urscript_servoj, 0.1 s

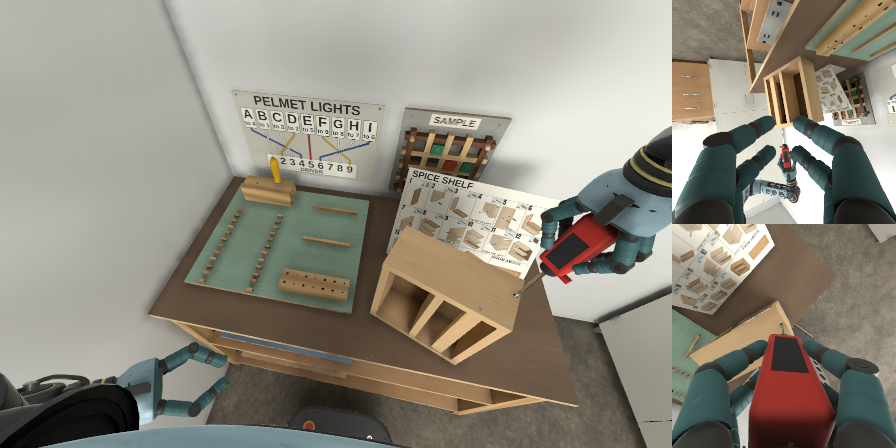R joints 116 75 -102 119 -77 100 7, 390 -307 466, -4 -1 -100, -80 -60 4, 33, tips 20 -23 129, 19 27 130, -19 23 130, -19 -25 131. L joints 65 124 -137 136 -13 36 -70, 181 218 293, 42 -81 -41, 91 39 17, 18, tips 19 17 131, 19 -17 131, -19 -17 131, -19 16 131. Torso joints 912. Base. Head 8 52. Camera 126 10 806, 61 9 -79, 14 -99 0
servoj([2.0244, 1.3034, -1.7842, 2.0719, -1.3444, 1.7457, 0.1304]) # right
rq_move(180) # right
set_thumb([0.020, -0.023, 0.129]) # right
set_index([0.019, 0.027, 0.130]) # right
set_middle([-0.019, 0.023, 0.130]) # right
set_ring([-0.019, -0.025, 0.131]) # right
servoj([1.1432, 2.1659, -2.3908, 2.3787, -0.2275, 0.6201, -1.2208]) # left
rq_move(215) # left
set_thumb([0.019, 0.017, 0.131]) # left
set_index([0.019, -0.017, 0.131]) # left
set_middle([-0.019, -0.017, 0.131]) # left
set_ring([-0.019, 0.016, 0.131]) # left
set_torso([0.912])
set_base([0.000, 0.000, 0.0000])
set_head([0.1387, 0.9062])

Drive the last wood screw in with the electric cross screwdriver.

servoj([2.0236, 1.3072, -1.7844, 2.0752, -1.3460, 1.7451, 0.1299]) # right
rq_move(214) # right
set_thumb([0.018, 0.015, 0.107]) # right
set_index([0.019, -0.029, 0.088]) # right
set_middle([-0.019, -0.029, 0.089]) # right
set_ring([-0.019, 0.029, 0.087]) # right
set_middle([-0.019, -0.016, 0.131]) # left
set_ring([-0.019, 0.017, 0.131]) # left
set_base([0.000, 0.000, -0.0001])
